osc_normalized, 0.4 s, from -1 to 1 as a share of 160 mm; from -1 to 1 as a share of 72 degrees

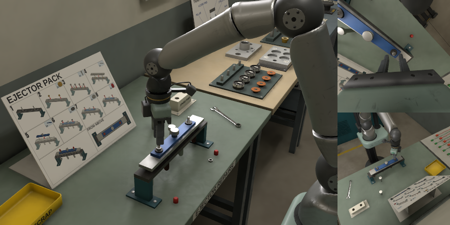R 515 46 167, 0 0 -100, -69 73 0, 27. Camera 11 841 795, 44 -74 -50, -86 -52 1

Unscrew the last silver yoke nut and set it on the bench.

[0.000, -0.001, -0.091, 0.000, 0.000, -0.007, 0.50]
